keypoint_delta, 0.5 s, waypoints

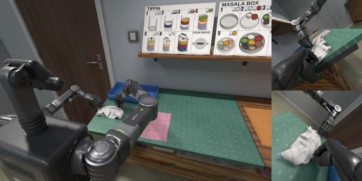R -166 692 839, 0 100 0, -95 0 31, 0, tips 14 40 125, 22 53 126, 4 51 126, -13 47 122, -27 49 110. L -359 726 879, 39 91 -12, -87 41 26, 43, tips 15 -18 124, 20 -74 125, 4 -77 126, -12 -76 122, -28 -78 109. Base. Camera 1509, -4 55 83, 100 7 0

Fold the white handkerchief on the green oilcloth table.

R500500500t502520492i498488496m500494497r500500500l500500500 L502501500506496498492504503t500493500i501502500m500501500r500511500l500507500 B500500500
